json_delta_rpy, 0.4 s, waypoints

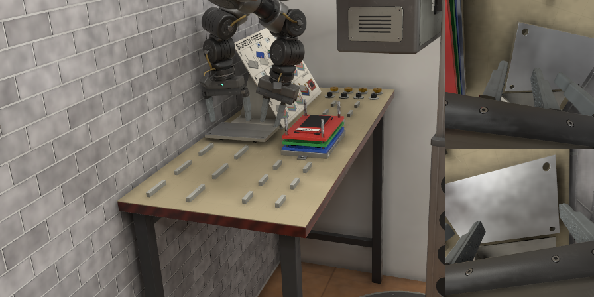R 561 -14 59, -8 -1 -100, 99 14 -8, 110. L 428 -26 60, 29 4 -95, 95 13 30, 36. Base. Camera -368 1354 569, 54 -77 -35, -83 -55 -9

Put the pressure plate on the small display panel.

{"right": {"position": {"x": 2.5, "y": 2.0, "z": -3.9}}, "left": {"position": {"x": 1.5, "y": 0.4, "z": -3.1}}, "base": {"forward": 0.1, "left": 0.0, "turn_left": 0.0}}
